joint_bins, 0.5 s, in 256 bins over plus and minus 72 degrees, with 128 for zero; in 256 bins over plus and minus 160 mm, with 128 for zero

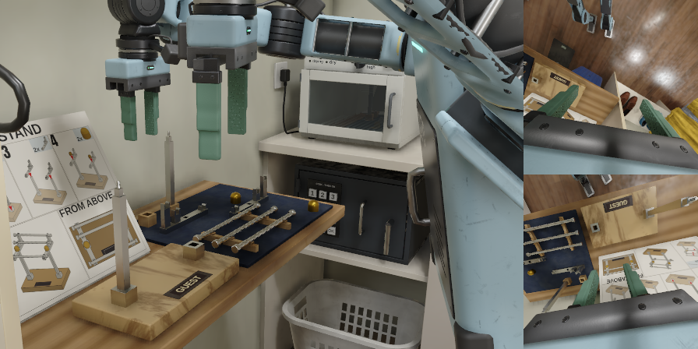R joints 104 21 -82 73 90 -99 70, 546 -125 260, 0 0 -100, 30 95 0, 44. L joints 140 51 -105 127 -61 88 -108, 321 206 334, 0 0 -100, 0 100 0, 110. Torso joints 504. Base. Camera 181 787 462, 16 -95 -28, -98 -17 2

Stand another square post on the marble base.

127 148 128 124 126 128 105 103 128 128 128 128 128 128 128 255 129 128 128 128
